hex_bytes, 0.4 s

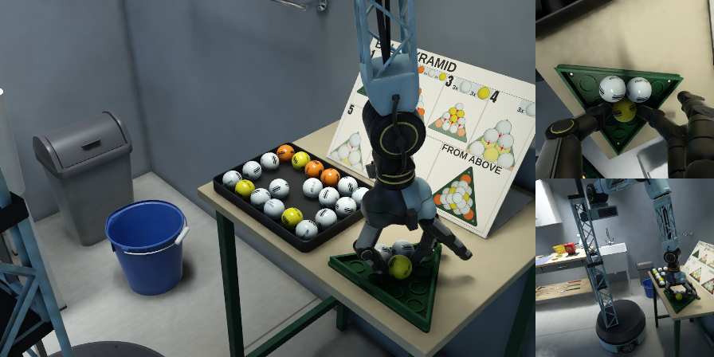R 210 691 759, 14 99 3, 96 -14 23, 40, tips 0 -33 176, 30 95 176, 0 30 178, -30 108 170. Camera 736, -2 56 83, 100 3 0

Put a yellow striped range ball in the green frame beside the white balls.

7FF800800800800800B388007D380180080080080082E802800800800
